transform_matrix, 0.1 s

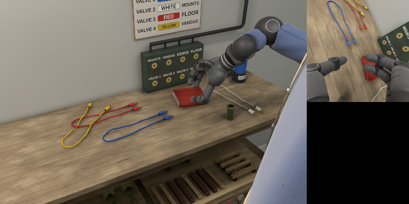R 606 -438 128, 63 9 -77, 59 -71 39, 46, tips 0 -41 167, 15 28 161, -15 28 161. Camera 99 365 650, 57 -64 -52, -76 -65 -3
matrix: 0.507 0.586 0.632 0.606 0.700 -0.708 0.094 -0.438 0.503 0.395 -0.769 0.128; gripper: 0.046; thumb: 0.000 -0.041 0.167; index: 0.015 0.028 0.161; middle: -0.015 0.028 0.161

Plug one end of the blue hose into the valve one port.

matrix: 0.435 0.695 0.573 0.624 0.813 -0.576 0.083 -0.420 0.388 0.429 -0.816 0.129; gripper: 0.033; thumb: 0.000 -0.031 0.158; index: 0.015 0.023 0.160; middle: -0.015 0.023 0.160
